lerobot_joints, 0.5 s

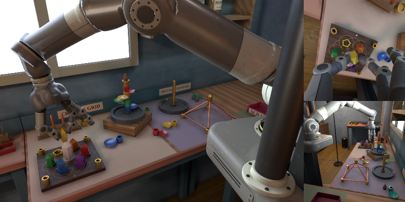R joints -77 54 -27 65 -6 85 85, 390 582 111, 2 -13 -99, 53 -84 12, 18, tips 0 -21 176, 30 95 176, 0 20 178, -30 94 177. Torso joints 768. Camera -316 446 519, 88 -23 -42, -25 -97 -1
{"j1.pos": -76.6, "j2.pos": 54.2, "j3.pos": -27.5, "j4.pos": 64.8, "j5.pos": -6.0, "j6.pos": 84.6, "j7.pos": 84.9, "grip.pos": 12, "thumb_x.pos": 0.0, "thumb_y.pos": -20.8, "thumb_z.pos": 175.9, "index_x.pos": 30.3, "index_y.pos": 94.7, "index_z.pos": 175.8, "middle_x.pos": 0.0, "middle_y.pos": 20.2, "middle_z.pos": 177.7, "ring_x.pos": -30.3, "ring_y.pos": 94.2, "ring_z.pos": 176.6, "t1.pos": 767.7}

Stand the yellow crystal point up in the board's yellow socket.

{"j1.pos": -72.7, "j2.pos": 64.2, "j3.pos": -25.6, "j4.pos": 50.0, "j5.pos": -7.3, "j6.pos": 93.0, "j7.pos": 82.9, "grip.pos": 2, "thumb_x.pos": 0.0, "thumb_y.pos": -13.2, "thumb_z.pos": 173.3, "index_x.pos": 30.3, "index_y.pos": 94.3, "index_z.pos": 175.9, "middle_x.pos": 0.0, "middle_y.pos": 8.4, "middle_z.pos": 174.3, "ring_x.pos": -30.3, "ring_y.pos": 94.1, "ring_z.pos": 176.6, "t1.pos": 767.7}
